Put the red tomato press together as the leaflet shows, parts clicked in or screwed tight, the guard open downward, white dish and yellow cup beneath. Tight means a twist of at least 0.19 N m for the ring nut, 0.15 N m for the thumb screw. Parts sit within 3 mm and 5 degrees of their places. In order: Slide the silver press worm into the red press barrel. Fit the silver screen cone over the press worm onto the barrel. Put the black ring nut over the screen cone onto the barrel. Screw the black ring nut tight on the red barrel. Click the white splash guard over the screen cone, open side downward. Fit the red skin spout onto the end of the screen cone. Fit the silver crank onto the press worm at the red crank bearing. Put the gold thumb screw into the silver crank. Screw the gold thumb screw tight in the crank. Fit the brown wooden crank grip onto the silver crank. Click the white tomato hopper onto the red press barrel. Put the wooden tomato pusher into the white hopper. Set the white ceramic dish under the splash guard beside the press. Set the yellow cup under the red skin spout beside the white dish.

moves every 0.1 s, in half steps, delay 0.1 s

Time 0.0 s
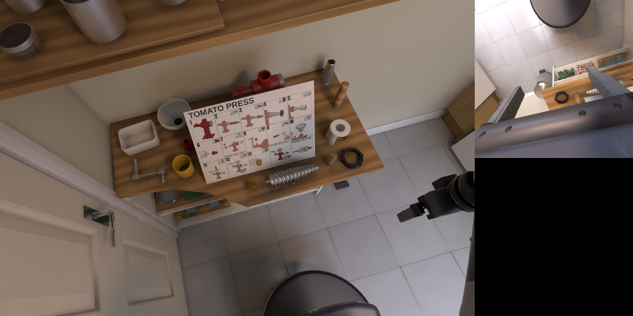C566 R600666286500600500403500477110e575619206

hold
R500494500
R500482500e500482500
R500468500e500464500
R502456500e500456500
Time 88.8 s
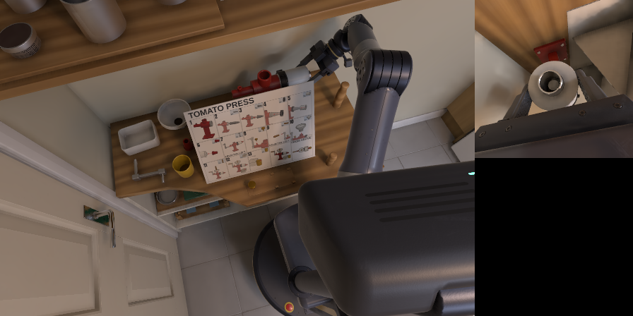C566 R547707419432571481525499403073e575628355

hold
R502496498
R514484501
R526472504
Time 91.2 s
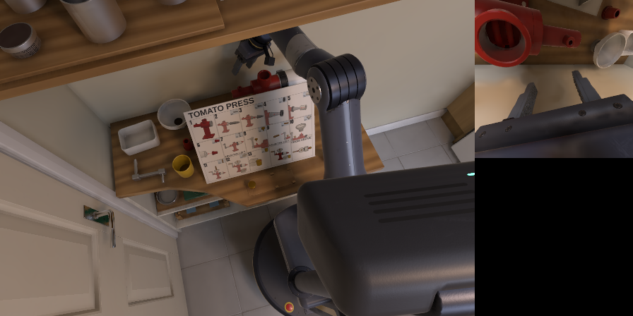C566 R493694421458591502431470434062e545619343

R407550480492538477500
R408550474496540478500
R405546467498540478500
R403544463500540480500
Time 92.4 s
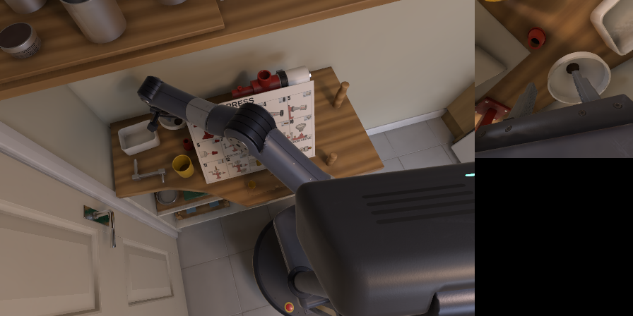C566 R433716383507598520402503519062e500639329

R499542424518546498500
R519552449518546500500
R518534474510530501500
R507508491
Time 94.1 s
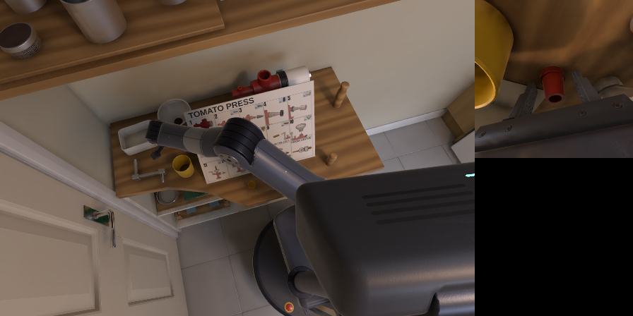C566 R438742374517594529414500551062e493644323

R502498498500500500460
R502498498500500500460
R502498498500500500460
R502498500500500500460
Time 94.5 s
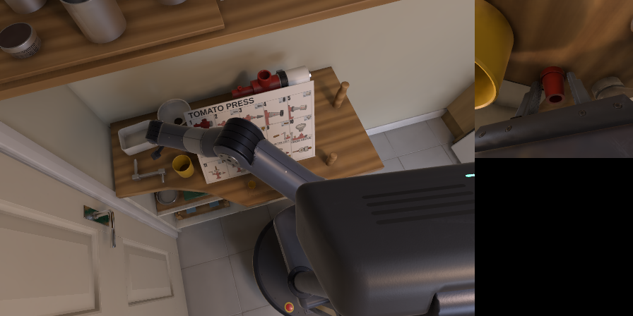C566 R438742374517594529414500551042e493644323

R502498500500500500490
R502486498500500500490
R502466498500500500490
R502462498
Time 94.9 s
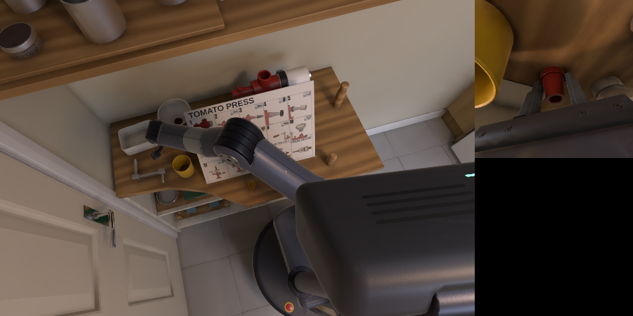C566 R438741374517594529414500551040e494644323

hold
hold
hold
hold
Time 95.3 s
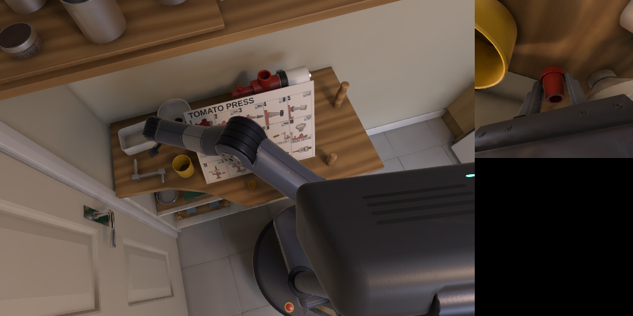C566 R438736374517594529414500551040e495642322

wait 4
R504496500
hold
hold
hold
R497456528501504506500
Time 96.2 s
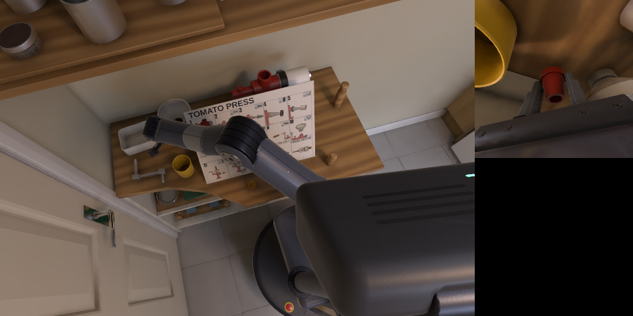C566 R438736374517594529414500551040e495641322

R493410556499508512500
R496392566497510516500
R500396564499510516500
R506398563497510516500
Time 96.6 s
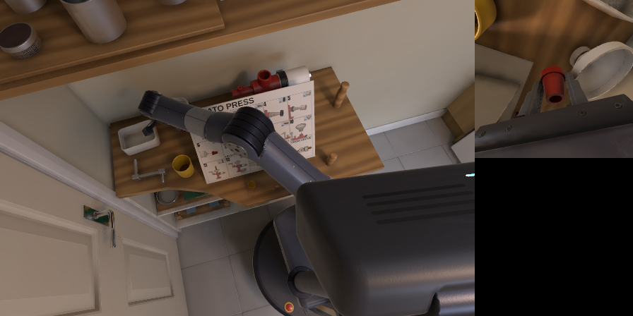C566 R437721384512595527417494555040e499638326

R516400564494510518500
R534406565492510521500
R549412563488510523500
R565424556486510525500
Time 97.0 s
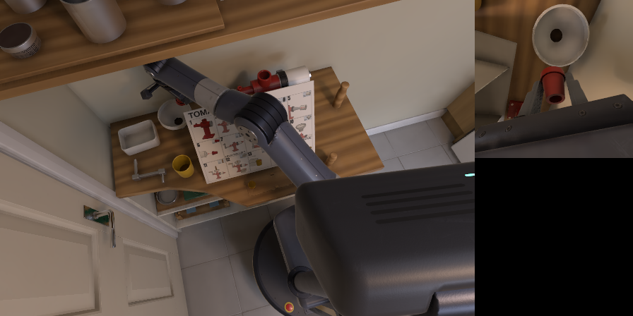C566 R440699398500597523423486562040e506634332

R580438551484512525500
R594448547482514524500
R603462541480514522500
R609472534482512522500
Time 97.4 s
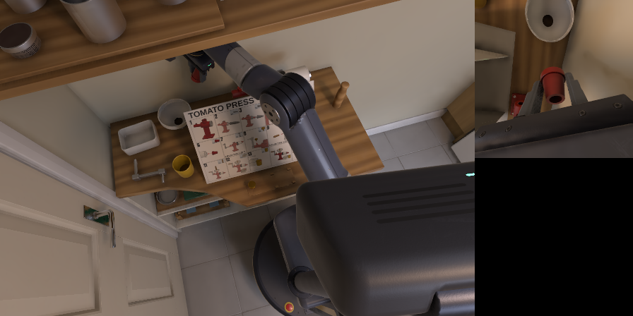C566 R457685410483598511432481571039e521627338

R612478530484512523500
R614482528484514521500
R616486527486514521500
R616492527488512521500
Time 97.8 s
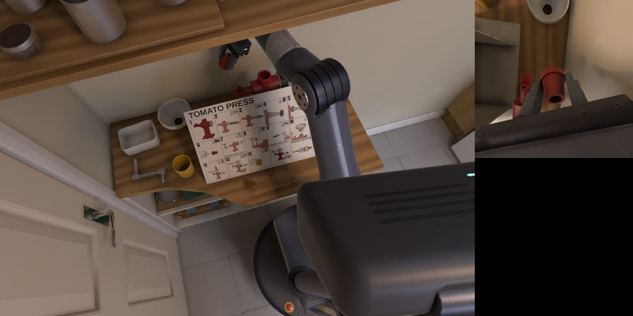C566 R484680419466594500444480581039e537621341

R614494526490508521500
R614498526490508521500
R614500524492508523500
R616506523494506526500
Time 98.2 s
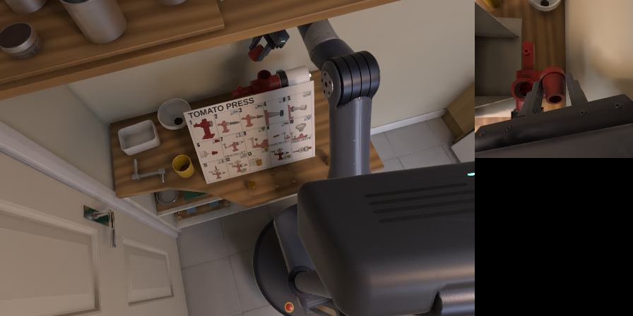C566 R509679425450587496454478586039e552619344

R615510520496504526500
R615514520499504528500
R613518516501502530500
R610526510503500532500
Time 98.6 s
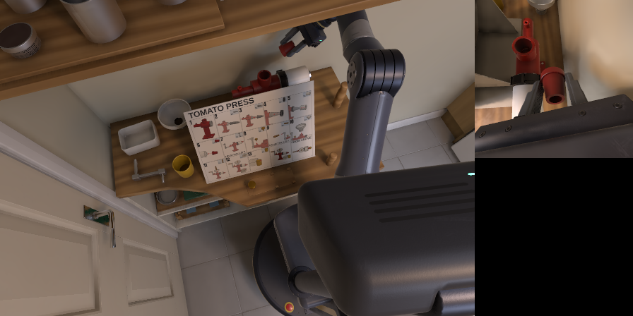C566 R535682430433574496462471588039e566622349

R606536506505500535500
R597550495507498539500
R580564481508496541500
R555578465506492543500
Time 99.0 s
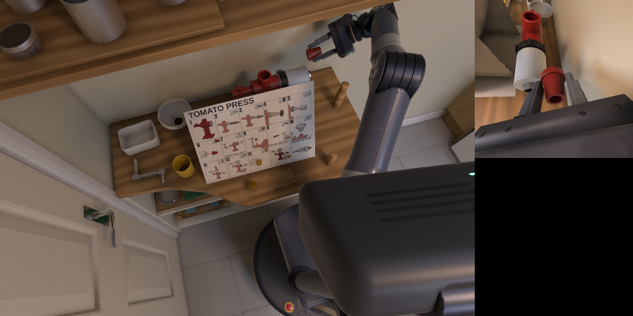C566 R555690431417555497470460586039e582630355

R528580454502490542500
R511552469501494528500
R503516488
hold
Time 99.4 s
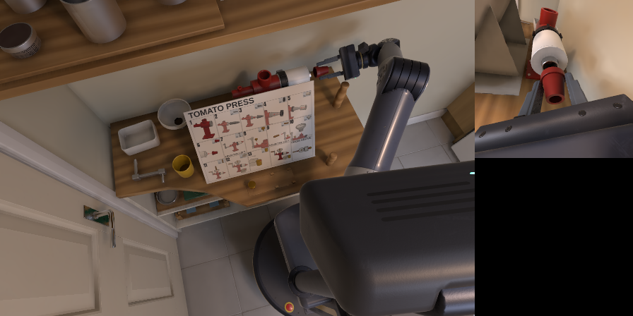C566 R563705424405529494479449584039e593643361

hold
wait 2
R498498498
R496498498
hold
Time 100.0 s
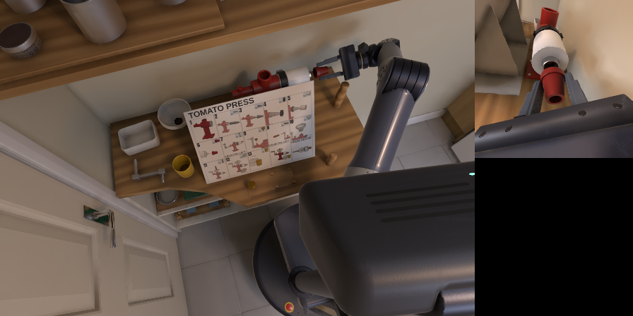C566 R563705424405530494479449584039e593643361

hold
hold
R498498496492498499500
R497498494484498497500
R493498493482498496500
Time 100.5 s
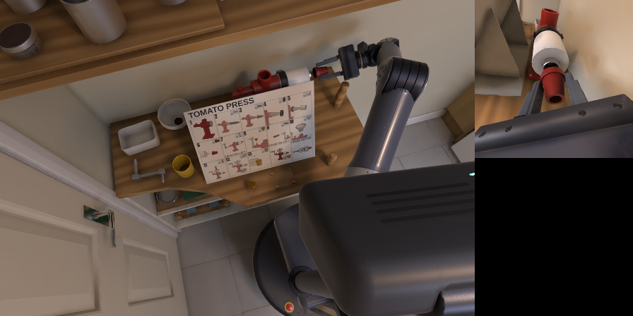C566 R563705424405530493478452585039e592643361

R489498493486498497500
R475500492490500497500
R461498488496500500500
R463498489
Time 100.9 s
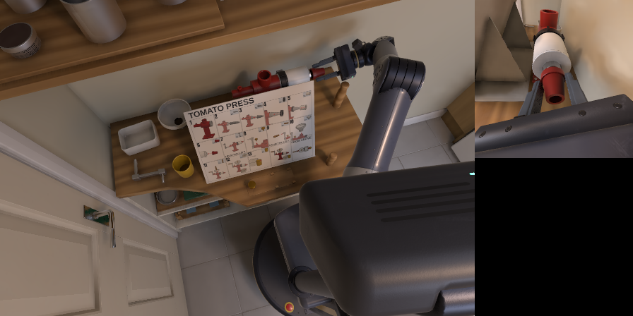C566 R558705422406531489477462590039e590642362

R473500492
R479500492
R473500492
R471500491
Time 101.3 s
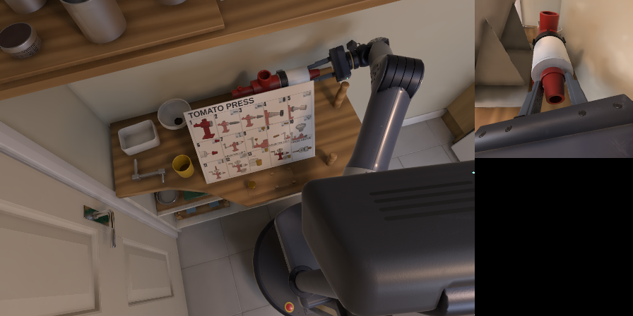C566 R555705422406531489477462590039e588640361

hold
hold
R492500495
R506498499
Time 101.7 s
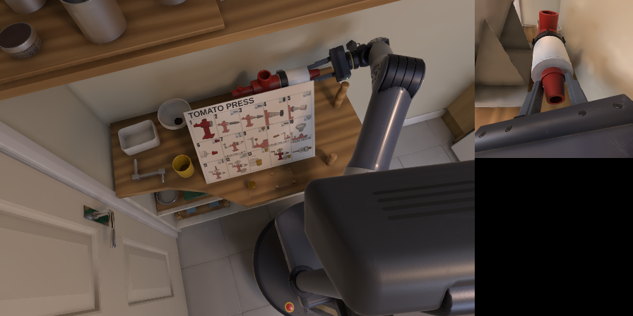C566 R555705422406532489477462590039e588639361

R508498499
hold
R504498498
hold
R504498498
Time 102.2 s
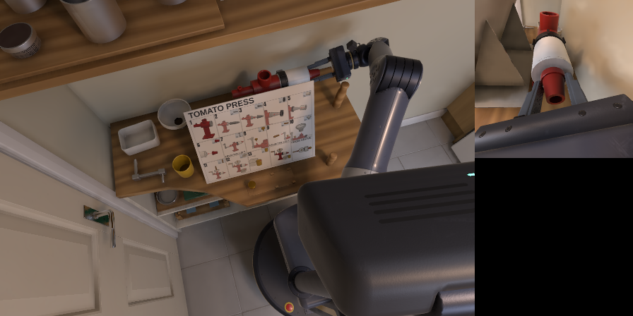C566 R555705422406531489477462590039e588641361

R502498498
R498498498500500500518
hold
hold
hold
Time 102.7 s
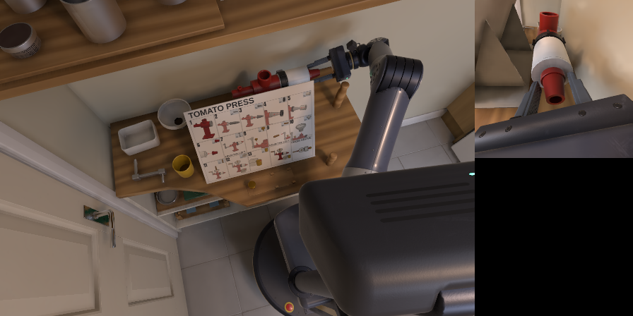C566 R555705422406531489477462590052e588641361

R506496497
R532488501
R556480503
R542486502
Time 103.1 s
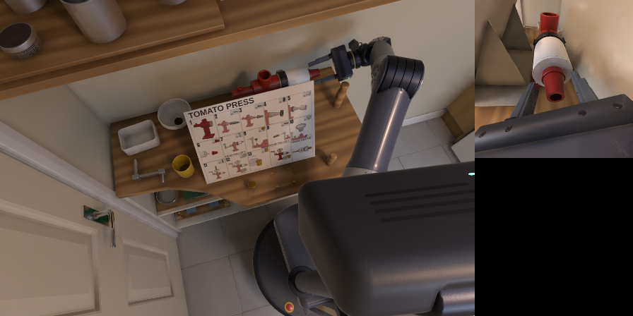C566 R558704422406531489477462590057e590641361

hold
hold
hold
R484474478522488502475
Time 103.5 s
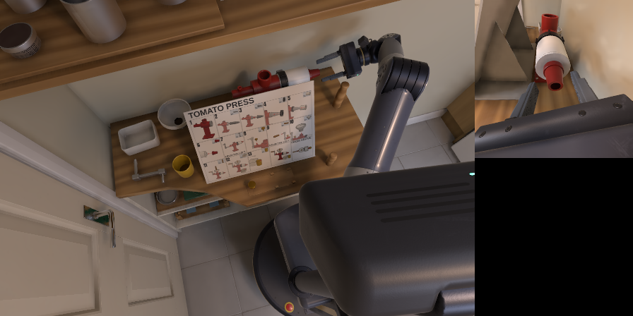C566 R563702423406531489477462590057e592642361

R469450461542476504500
R462444452550470505500
R460450452550468505500
R458456456546468504500
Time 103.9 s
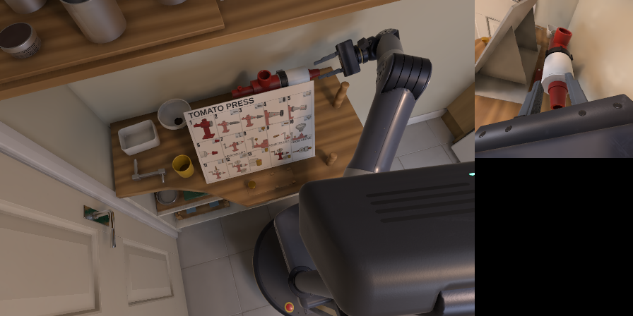C566 R558694416407532483466440573035e588634356

R452460457546468506500
R451468459546468506500
R451472461546466506500
R451474465545464508500
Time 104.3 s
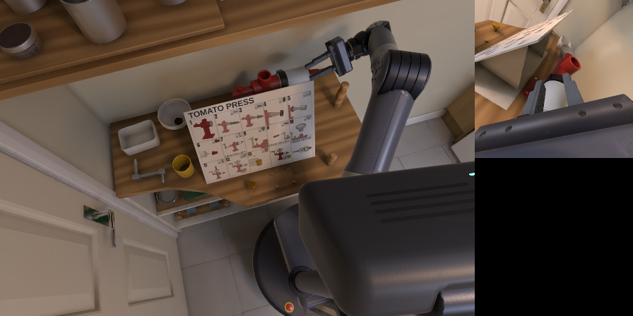C566 R548686407411536473455419538032e581625351

R449476467543464510500
R449480467543464508500
R451482469543464510500
R452484472541464510500
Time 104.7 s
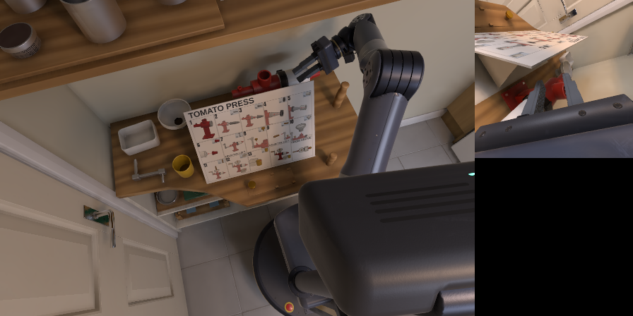C566 R536681400417542462456410495032e573620346

R450484473541462510500
R448484473539462510500
R450486473539460512500
R452490474539460512500
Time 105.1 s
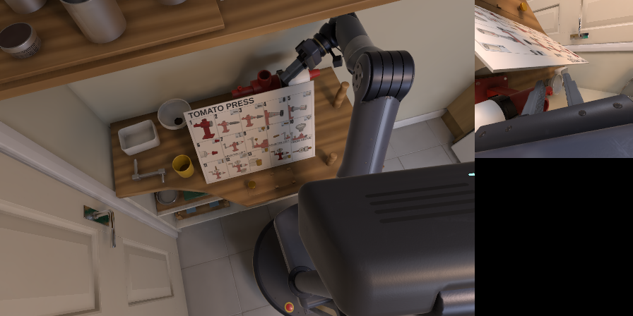C566 R525678394426549454470415457032e566616343

R452492474539460510500
R452492476537460509500
R452494478537460509500
R452496478539458510500
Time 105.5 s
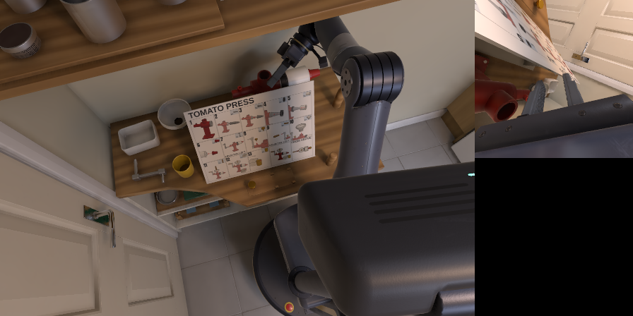C566 R514676388437558448495431428032e559614339

R456494480535462509500
R475496488522476506500
hold
R502498498
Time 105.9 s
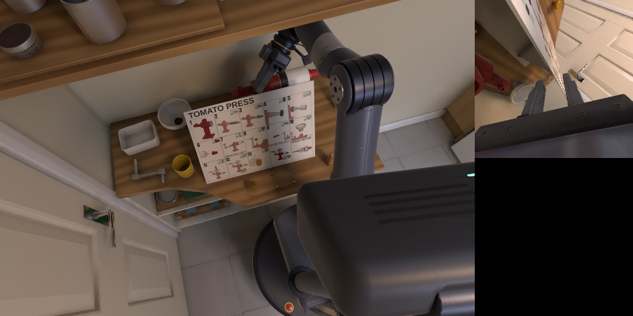C566 R505675385447567448519449416032e554612336

hold
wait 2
R502500498
R504500498
hold
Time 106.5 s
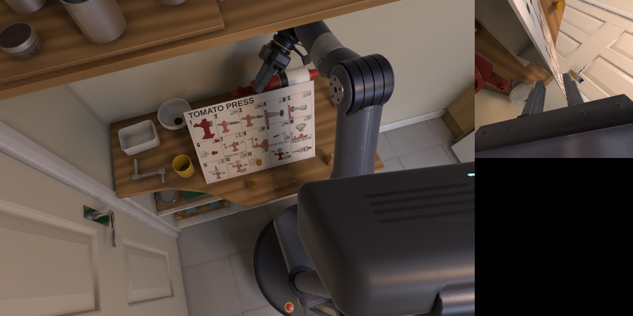C566 R505676385447567448520450416032e554612336

hold
hold
R487514485
R474530474
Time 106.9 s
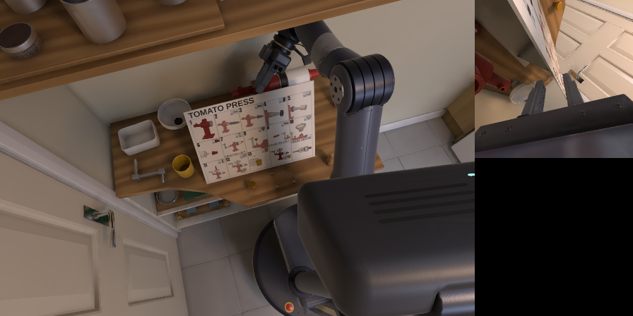C566 R505676385447567448520450416032e554612336

R471536469
R474532472
R484520482
hold
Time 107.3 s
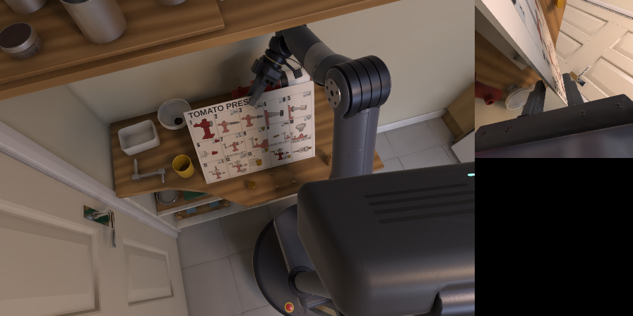C566 R499684378447567448520450416032e551611334

hold
R502498498500500502468
hold
hold
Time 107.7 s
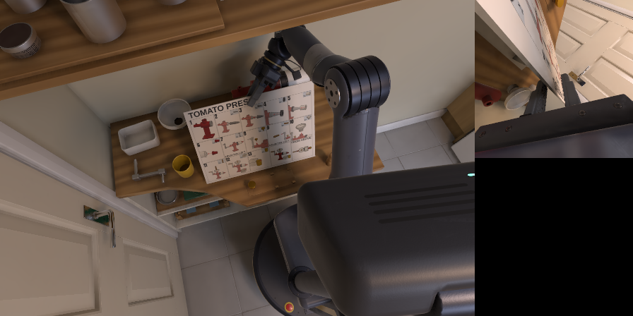C566 R499684378446566448521450416022e551611334

hold
hold
hold
hold
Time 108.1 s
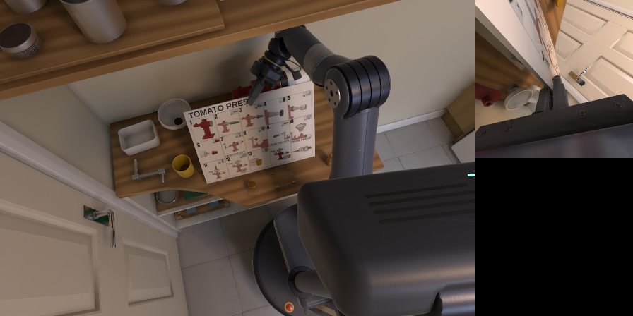C566 R499684378446566448521450416003e551611334

hold
R503498492
R505496486
R506498482
R506500482
R503500488
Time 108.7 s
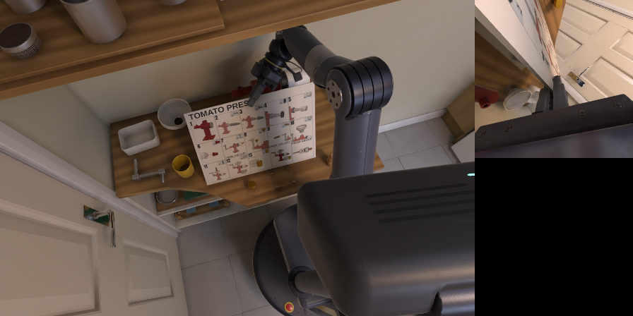C566 R499684376446567448520451415003e552610332

hold
hold
R513484509500500500523
R526470520
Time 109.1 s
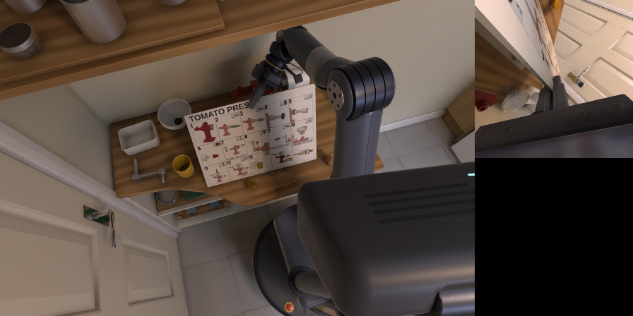C566 R499684375447566448521450416003e552610331

R532464525
R528468523
R515480513
R506492503
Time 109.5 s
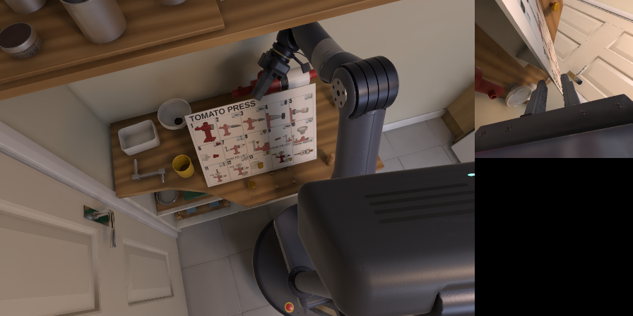C566 R505677380447567448520450416026e554610333

hold
hold
R452488502510486503504
R401478505522472506500
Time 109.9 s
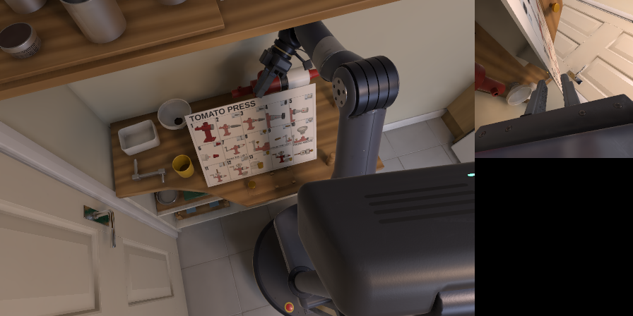C566 R506676381447566448520450416026e554610333

R381482503527468508500
R381492501529468509500
R382502499534466507500
R382512497536466505500
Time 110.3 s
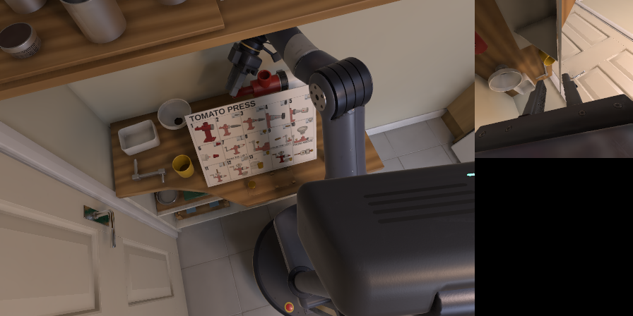C566 R485673382454573449539465415030e542614335

R384520494538466503500
R386528490540464504500
R389534480540462502500
R396540471538460499500
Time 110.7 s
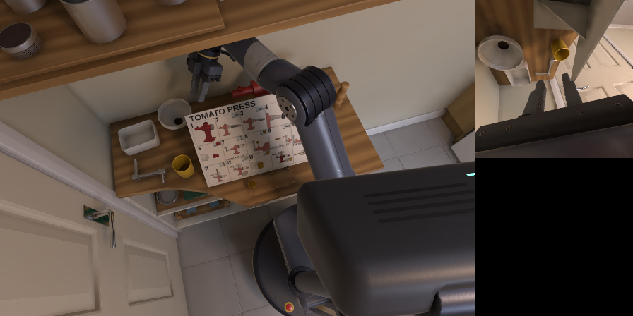C566 R459676381464584459562489423030e527621336

R405548457536456497500
R416554448535456495500
R429562437531454493500
R438570430527454490500
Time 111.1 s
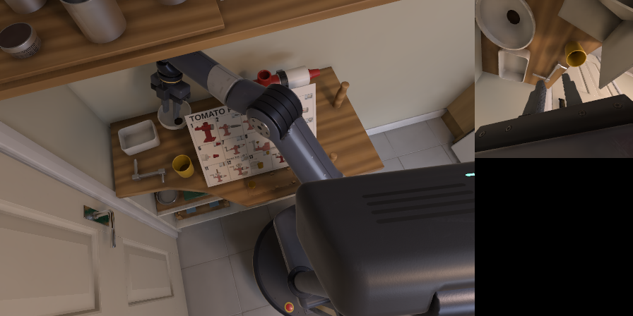C566 R434688372478595477586508450030e512628331

R450578427521456490500
R462582428519458490500
R468586429517458491500
R472588427515458493500
